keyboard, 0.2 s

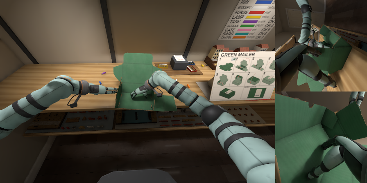R 16 500 415, -3 99 14, -100 -2 -6, 77, tips 10 -7 104, 16 84 105, 3 82 105. L -163 391 369, 15 75 64, -99 14 7, 81, tips 12 8 104, 18 -86 105, 3 -89 105. Base. Head -3 39. Camera 1362, 1 73 69, 100 -1 0

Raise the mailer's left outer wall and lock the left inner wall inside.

L> d13 f4 w4 k6 e2 l3 x6 middle 0 3 0
